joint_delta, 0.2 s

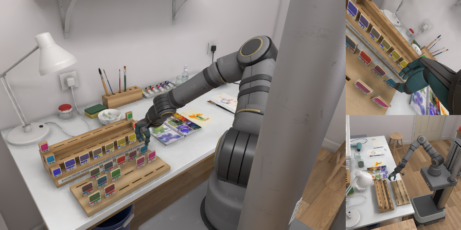R joints 67 56 60 117 -114 27 72, 510 -73 86, 0 0 -100, 100 -1 0, 20, tips 13 23 104, 18 56 106, 3 56 105. Torso joints 563. Base. Camera -129 366 634, 64 -59 -49, -67 -75 2

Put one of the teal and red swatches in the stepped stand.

R494519492494474505513495t500503500i500495499m500497500 B500500500
